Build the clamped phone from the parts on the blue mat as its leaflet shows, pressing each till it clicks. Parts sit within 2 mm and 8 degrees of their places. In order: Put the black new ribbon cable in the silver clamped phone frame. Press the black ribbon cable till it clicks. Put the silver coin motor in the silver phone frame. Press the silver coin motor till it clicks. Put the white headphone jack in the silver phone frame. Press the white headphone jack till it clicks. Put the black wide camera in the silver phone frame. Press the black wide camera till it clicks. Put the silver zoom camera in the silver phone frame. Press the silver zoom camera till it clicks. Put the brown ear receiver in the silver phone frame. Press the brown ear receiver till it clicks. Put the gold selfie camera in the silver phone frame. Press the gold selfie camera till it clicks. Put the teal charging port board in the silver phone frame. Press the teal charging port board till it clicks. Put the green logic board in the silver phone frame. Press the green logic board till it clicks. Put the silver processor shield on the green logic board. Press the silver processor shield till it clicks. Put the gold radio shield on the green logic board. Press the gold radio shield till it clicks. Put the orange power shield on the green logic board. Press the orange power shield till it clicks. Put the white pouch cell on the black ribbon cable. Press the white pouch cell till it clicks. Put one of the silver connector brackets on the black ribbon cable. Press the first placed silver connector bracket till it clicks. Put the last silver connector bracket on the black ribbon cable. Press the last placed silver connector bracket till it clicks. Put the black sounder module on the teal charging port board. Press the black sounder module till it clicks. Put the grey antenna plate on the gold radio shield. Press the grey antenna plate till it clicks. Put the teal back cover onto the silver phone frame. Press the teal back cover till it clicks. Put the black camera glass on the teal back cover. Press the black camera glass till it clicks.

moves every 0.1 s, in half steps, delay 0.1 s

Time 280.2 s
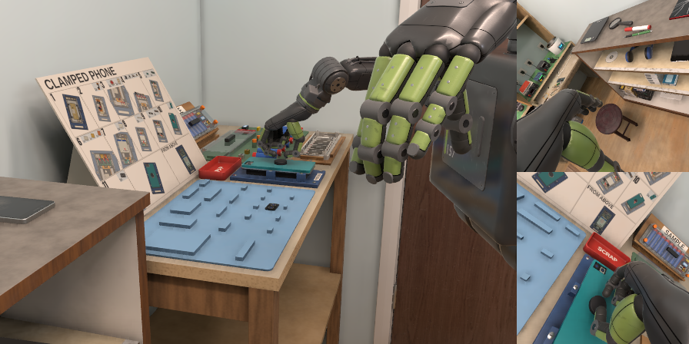C517 R515585562500600500405500532007t518531606i518563607m506543573r490540565l479539559e609538584 L533527358500600501581500558096t515512623i521394624m504394625r487393622l472396602e591518320

R499494498500498500500t499491500i499509500
R499480492500494500500t499489501i499510500
R495468478500486500500i499508500
R490470450500468500500t499497500
R486480428500450500500
R488492420500440500500
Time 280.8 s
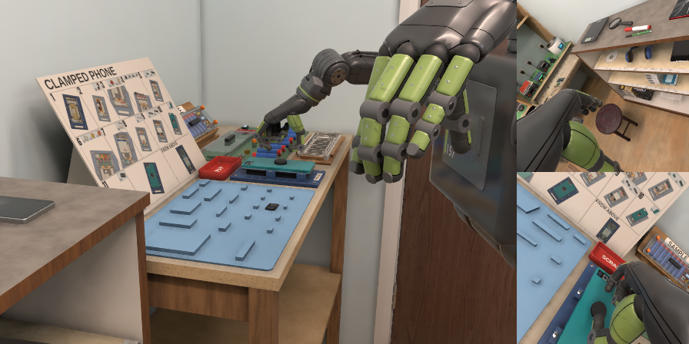C517 R514580556500600500402500519023t517521607i517573607m506543574r490540566l479539560e607537585 L533527358500600501581500558096t515512623i521394624m504394625r487393622l472396602e591518320

R487498423500436500500
R487500425500434500500
R487500429500434500500
R488500431500434500500
R488500431500436500500
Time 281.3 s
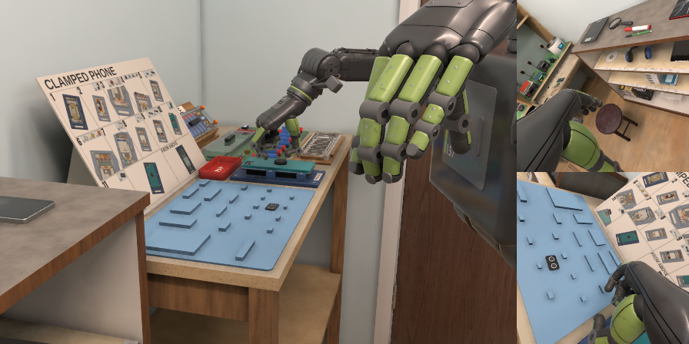C517 R511579535500600501408500460022t516521606i517573607m506543574r490540566l479539560e596536586 L533527358500600501581500558096t515512623i521394624m504394625r487393622l472396602e591518320

R488500427500434500500
R487502425498434501500
R487512423497438499500
R489524429500448500500e417492483 Le498500501
R492540451500466500500
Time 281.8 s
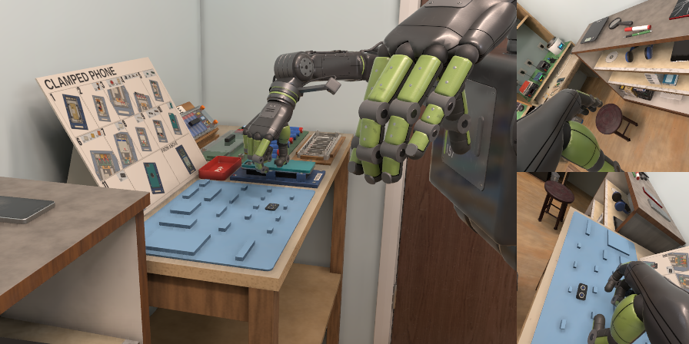C517 R508580515500600500448500415022t516521606i517573607m506543574r490540566l479539560e575534585 L533527358500600501581500558096t515512623i521394624m504394625r487393622l472396602e591518320

R496546476500482500500
R501542493500492500500
R500528500
hold
R501502502
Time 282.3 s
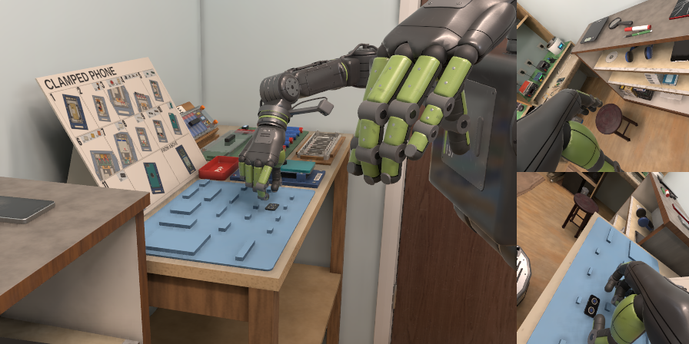C517 R506591508500600501464501407022t516521606i517573607m506543574r490540566l479539560e566535582 L532527358500600501581500558096t515512623i521394624m504394625r487393622l472396602e591518320

hold
hold
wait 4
R504508498
R507516497
R507518497
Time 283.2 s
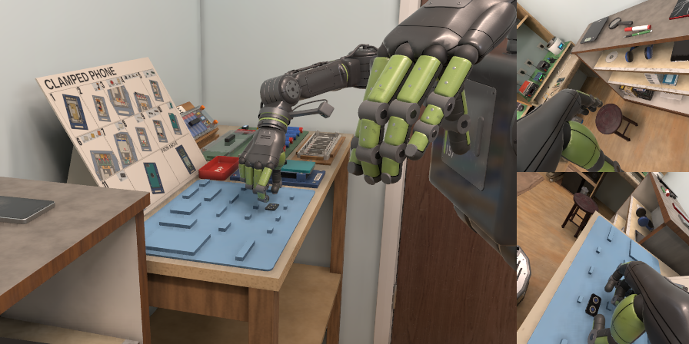C517 R507592508500600501464501407022t516521606i517573607m506543574r490540566l479539560e566535582 L532527358500600501581500558096t515512623i521394624m504394625r487393622l472396602e591518320

R506516498498500501500
R501512497
R499508498
R500504500
hold
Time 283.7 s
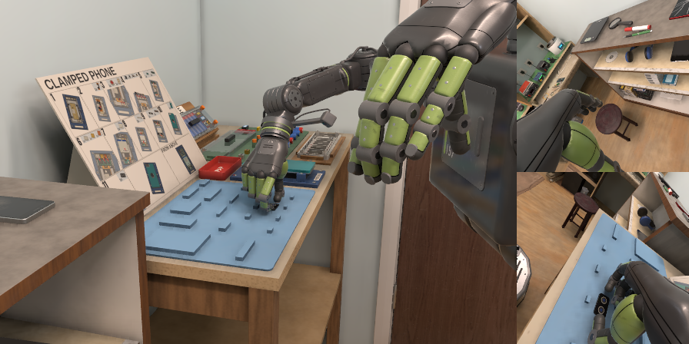C517 R508596507500600500464500407022t516521606i517573607m506543574r490540566l479539560e566536582 L532527358500600501581500558096t515512623i521394624m504394625r487393622l472396602e591518320

hold
Rt501505500i500495500
hold
Ri500495500
R498500501t500501500
Rt499499499m500500499l500500499
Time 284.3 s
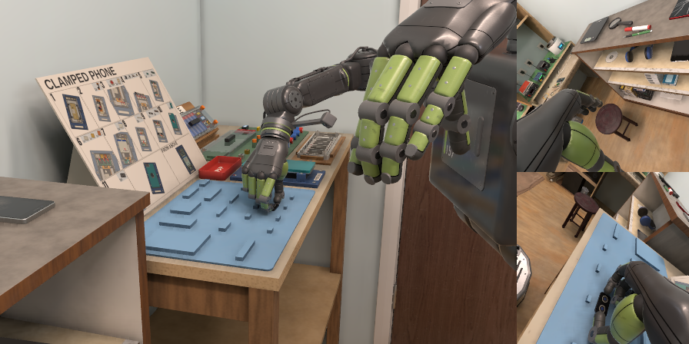C517 R508596507500600500464500407017t517524607i517569608m506543574r490540566l479539560e567536582 L532527358500600501581500558096t515512623i521394624m504394625r487393622l472396602e591518320

Rt500501499i501497499m500500497r500500497l500500497
Rt500503499i501496499
Rm500500497r500500497
Rm500500497r500500497l501501498
Rm500500497l501501498
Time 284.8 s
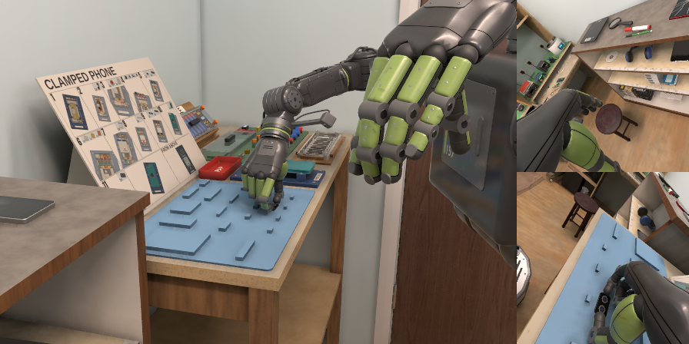C517 R508596507500600500464500407017t517524606i517568608m506544571r491540563l479539557e566536582 L532527358500600501581500558096t515512623i521394624m504394625r487393622l472396602e591518320

Rm500500497r499501498l500501498
hold
R500496500
R500482500m500501499r500501499l500500499
R500462500
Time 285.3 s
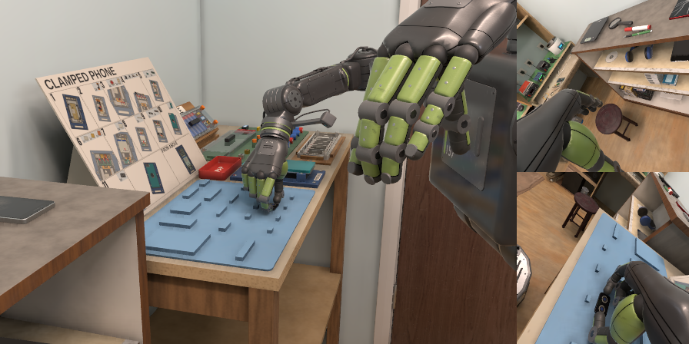C517 R508596507500600500464500407017t517524607i517569608m506544567r490541560l478541554e566536582 L532527358500600501581500558096t515512623i521394624m504394625r487393622l472396602e591518320

R498438510
R495426524
R487440560
R479462594502498499500
R476482612502496499500
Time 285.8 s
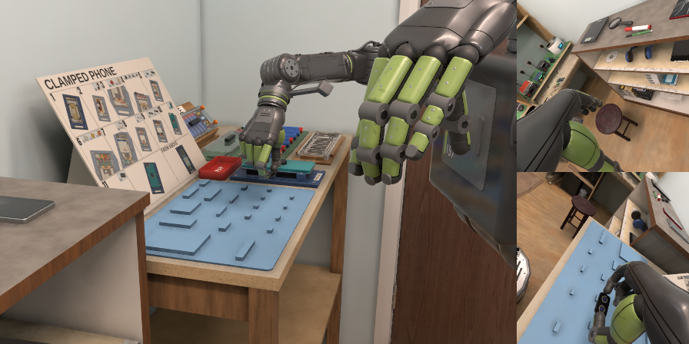C517 R506580516500600500464500407017t517524607i517569608m506544566r490541559l478540554e571534584 L532527358500600501581500558096t515512623i521394624m504394625r487393622l472396602e591518320

R476494617500496500500
R474500618499496498500
R474500613502496499500
R477502603502496499500
R480506591
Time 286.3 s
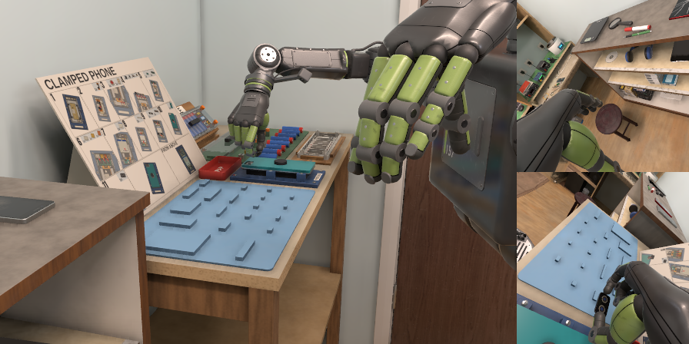C517 R500579548500600500467500406017t517524607i517569608m506544566r490541559l478540554e577534585 L532527358500600501581500558096t515512623i521394624m504394625r487393622l472396602e591518320

R485520567500498500500
R491532545
R495532524
R498526505503500501500
R499514498
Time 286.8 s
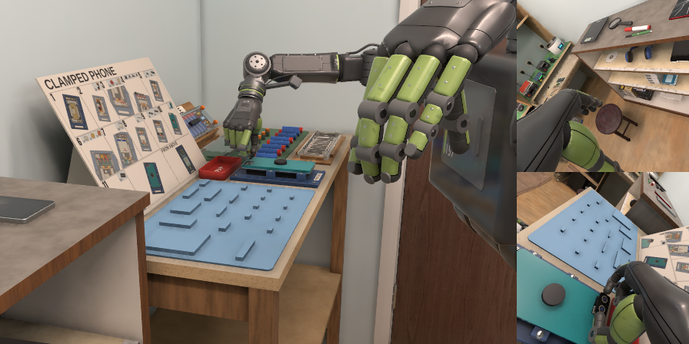C517 R497586562500600499468499405017t517524607i517569608m506544566r490541559l478540554e574535585 L532527358500600501581500558096t515512623i521394624m504394625r487393622l472396602e591518320

hold
hold
R500500500500498500500
R500504500
R499506498
R499504498
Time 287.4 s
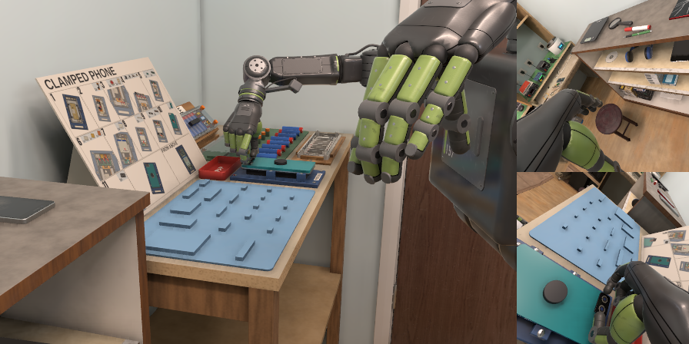C517 R497588562500600500469500405017t517524607i517569608m506544566r490541559l478540554e574536585 L532527358500600501581500558096t515512623i521394624m504394625r487393622l472396602e591518320

R500502500
hold
hold
Rt500501500i500498499
Rt500501500i500499500
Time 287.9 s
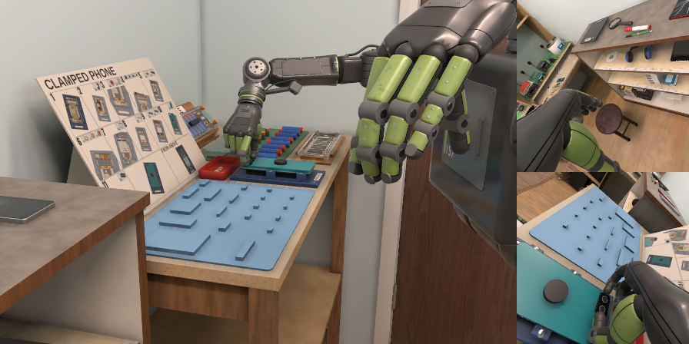C517 R497588561500600500469500405017t517524607i517569608m506544566r490541559l478540554e574536585 L532527358500600501581500558096t515512623i521394624m504394625r487393622l472396602e591518320

R499500498t500498500i500502500
hold
Ri500502500
Rm500499504r500500502l500499502
Rm500499505l501498503
R500494500m500500506l501498503
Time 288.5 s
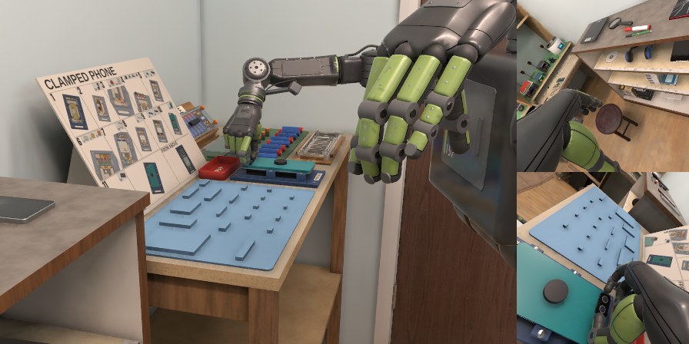C517 R497588561500600500469500405020t517522607i517571608m506544567r490541560l478540554e574536585 L532527358500600501581500558096t515512623i521394624m504394625r487393622l472396602e591518320

R498492501m500500504r500500502l501499503
R496494500r500500502
R495496498r500500502
Rm500500501r500500502l500500501
Rr500500502l500501501
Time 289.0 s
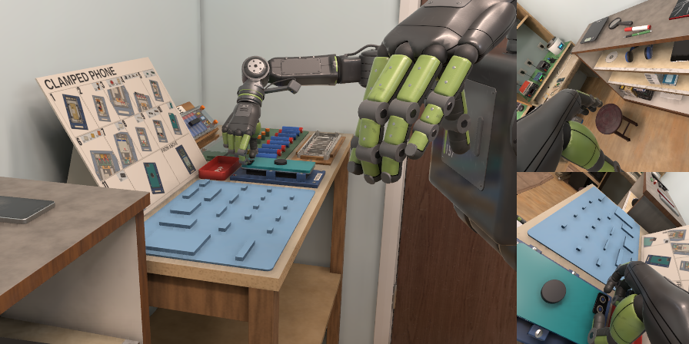C517 R496588561500600500469500405020t517522607i517571608m506544573r490541563l479538558e573536584 L532527358500600501581500558096t515512623i521394624m504394625r487393622l472396602e591518320

hold
Rr500499501
Rt500505500i500494500r500499501l500500501
hold
Ri500494500
Rt500502500i500496500
Rt500502500
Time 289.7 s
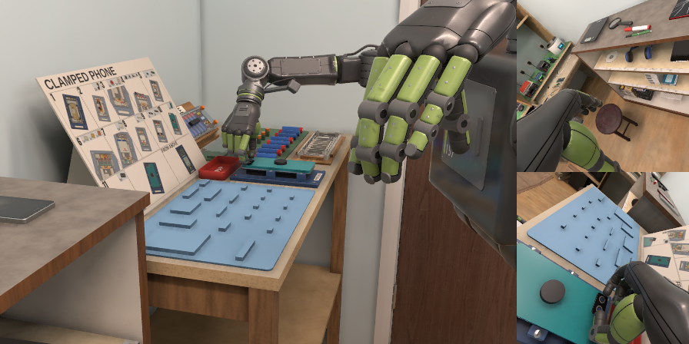C517 R496587561500600500469500405013t517527607i517565608m506544574r490540566l478539560e573536584 L532527358500600501581500558096t515512623i521394624m504394625r487393622l472396602e591518320

Rt500502500
Rt500503499
Rt500501499i500497498l500500499
Rt500502500i500500499l501500500
hold
hold
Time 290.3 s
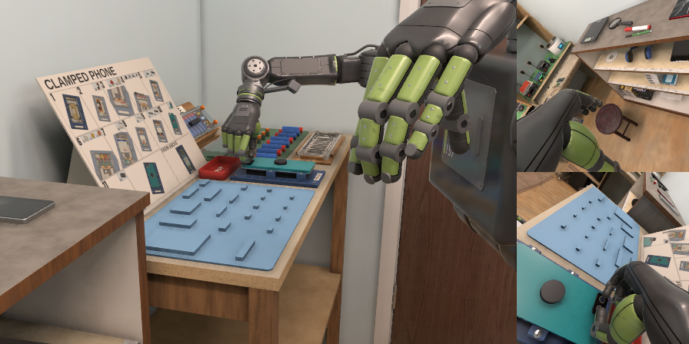C517 R496587561500600500469500405007t517531606i518562607m506544574r490540566l479539560e573536584 L532527358500600501581500558096t515512623i521394624m504394625r487393622l472396602e591518320

R500500500
R500506500
R501514497
R501518497
R500524500t501501499i500499500
R500528500t501505499i500496500m500500497r500500498l500500498
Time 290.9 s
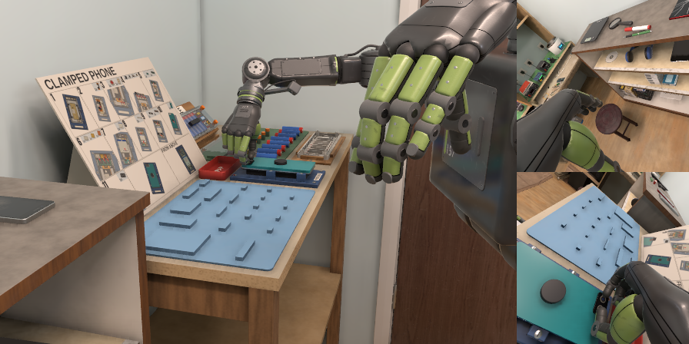C517 R496588561499600500469500405007t517531606i518563606m506544574r490540566l479539560e573536584 L533527358500600501581500558096t515512623i521394624m504394625r487393622l472396602e591518320

Rt502507498i501494499r500500497l500500497
R501518502501498497500t501506499m500500497
R504508505m500500497r500500497l501500497
R505496507t500502501m500500497r500500497
R502484506t500499502i500499502m500500497l501501498
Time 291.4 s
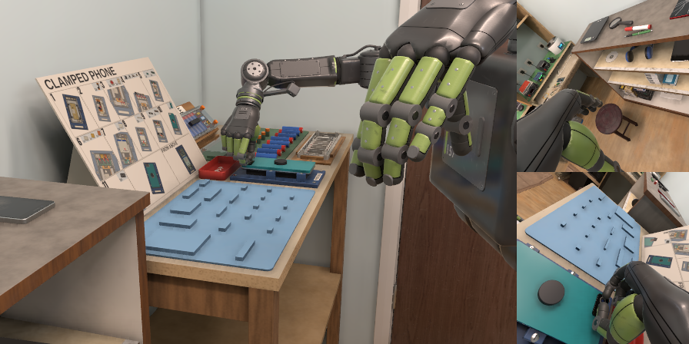C517 R496589561500600500470500405000t518538603i519559604m506544570r490540563l479539557e573536584 L533527357500600501581500558096t515512623i521394624m504394625r487393622l472396602e591518320

R501482502t500493503i499506503m500500502r500499503l499501503
R499488498i499506503
hold
Rm500500504r500500502
Rt500497500i500502499r500501502l501499501
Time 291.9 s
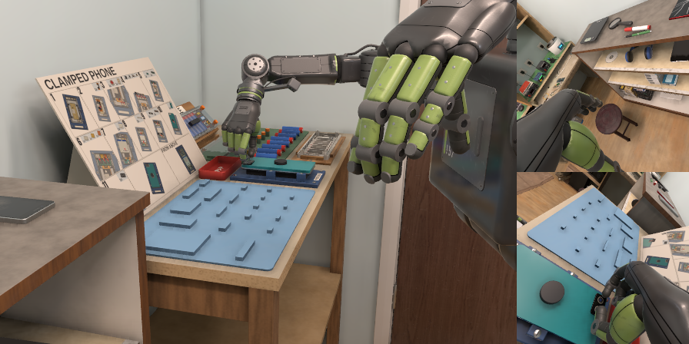C517 R496586561500600500470500405006t518532606i518563608m506543571r490539564l478540558e573536584 L532527358500600501581500558096t515512623i521394624m504394625r487393622l472396602e591518320

R500484500t498487501i498514500
R500462500t497486502i498514500
R500434500t497488502i498511500
R502410499t499495499
R510392498500510500500t500498499
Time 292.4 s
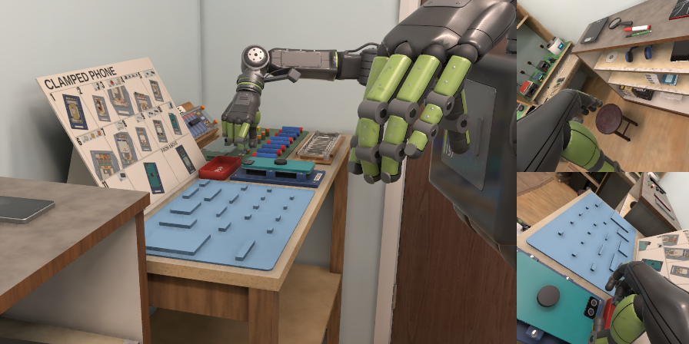C517 R496579562500600500470500405027t515518608i516577608m506543574r490540566l479539559e573535584 L532527358500600500581500558096t515512623i521394624m504394625r487393622l472396602e591518320

R524382496500526500500t501499499
R553408492502546499500
R582448489500562500500
R597480489500568500500
R599496488497570499500e631524492 Le498500501
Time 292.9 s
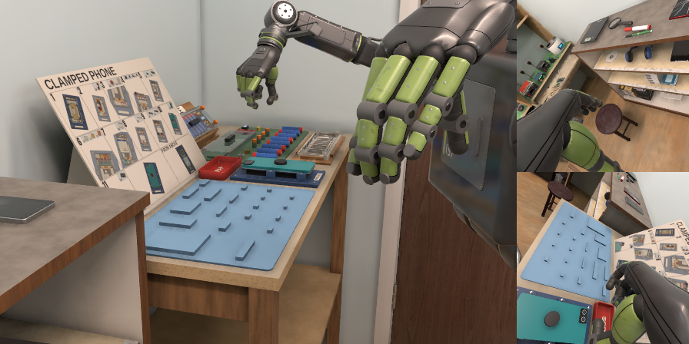C517 R507555560500600501441500419030t516516607i516578608m506543574r490540566l479539559e587533586 L532527358500600501581500558096t515512623i521394624m504394625r487393622l472396602e591518320

R595504488497568499500
R592506487499566498500
R586506487499556498500
R573504488499542498500
R553502492499528498500e560518472
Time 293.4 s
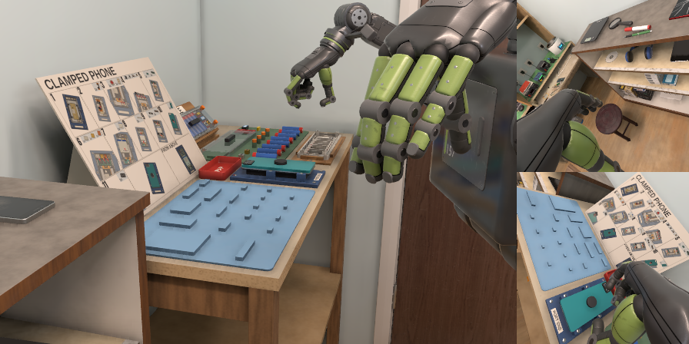C517 R533555557499600501405500468030t516516607i516578608m506543574r490540566l479539559e621539580 L533527358500600501581500558096t515512623i521394624m504394625r487393622l472396602e591518320

R537502495499518498500e539516479
R519502498
hold
hold
R497500499500500500500
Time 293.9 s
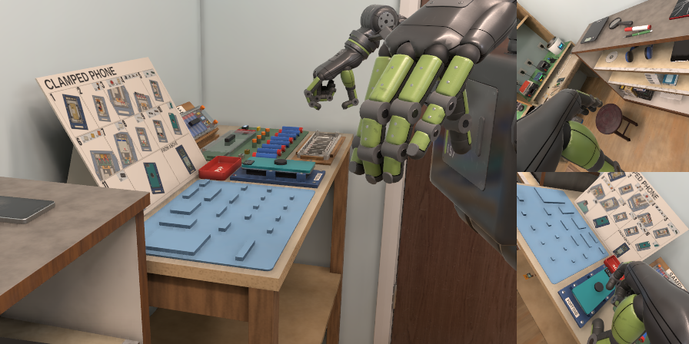C517 R543556556500600500402500483030t516516607i516578608m506543574r490540566l479539559e631542576 L533527358500600501581500558096t515512623i521394624m504394625r487393622l472396602e591518320

hold
hold
hold
hold
hold
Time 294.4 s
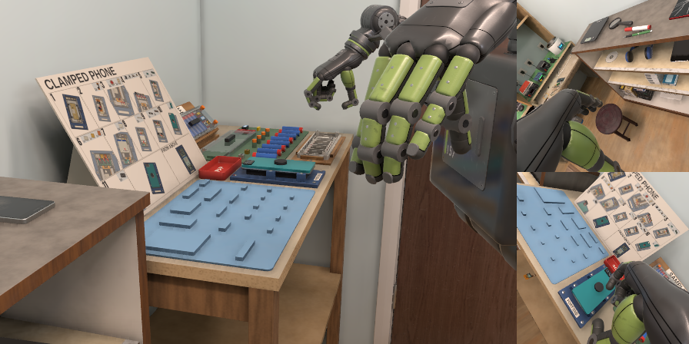C517 R543556556500600500402500483030t516516607i516578608m506543574r490540566l479539559e631542575 L533527358500600501581500558096t515512623i521394624m504394625r487393622l472396602e591518320

hold
hold
hold
hold
hold
